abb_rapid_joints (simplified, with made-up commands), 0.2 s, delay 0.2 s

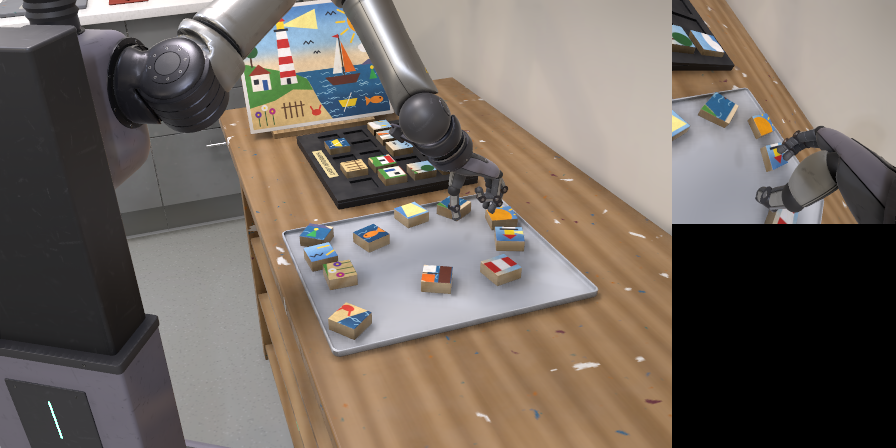R joints 128 23 -69 122 -55 48 63, 230 -538 79, 1 0 -100, 62 -78 0, 46, tips 13 10 105, 20 68 105, 6 69 105, -8 34 55. Torso joints 748. Base. Camera -721 -599 610, 83 25 -51, 26 -96 -5
MoveAbsJ [128.2,23.5,-68.7,121.8,-55.5,48.4,63.0], v10, fine, tool0;
g_MoveTo 46.3;
Set_thumb [12.7,9.6,104.5];
Set_index [19.8,68.3,105.2];
Set_middle [5.7,68.8,105.4];
Set_ring [-8.1,33.8,55.3];
Set_torso [747.9];
Set_base [0.0,0.0,0.0];

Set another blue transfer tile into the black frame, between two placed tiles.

MoveAbsJ [126.9,38.8,-75.2,111.0,-62.0,55.0,60.8], v400, fine, tool0;
g_MoveTo 46.6;
Set_thumb [12.5,9.4,104.4];
Set_index [20.1,67.6,105.0];
Set_middle [5.7,69.0,105.5];
Set_ring [-8.2,34.6,54.7];
